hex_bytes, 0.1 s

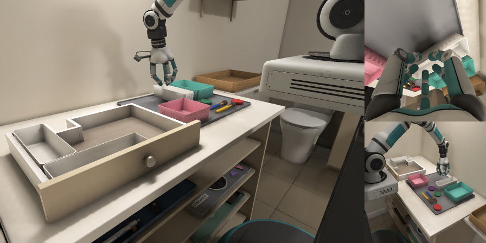R -72 196 950, 15 98 16, 65 -22 73, 34, tips 0 -25 146, 24 -8 146, 15 20 147, -15 21 147, -24 -7 146. Base. Camera 1103, 1 38 93, 100 -4 0

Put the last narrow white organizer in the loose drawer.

81C82584C800800800C7B800800800800800800800800800800800800800800800800800800
